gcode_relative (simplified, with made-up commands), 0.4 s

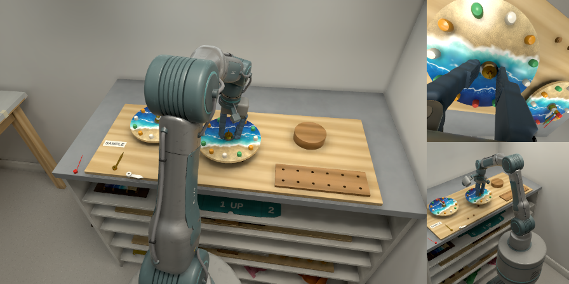R 529 -13 84, -3 16 -99, -14 98 16, 36. Base. Camera -201 -171 789, 68 19 -71, 21 -98 -5

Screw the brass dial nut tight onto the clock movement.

G91 G1 X-10.7 Y-8.5 Z-0.4 A0.2 B0.0 C49.9 S35.6
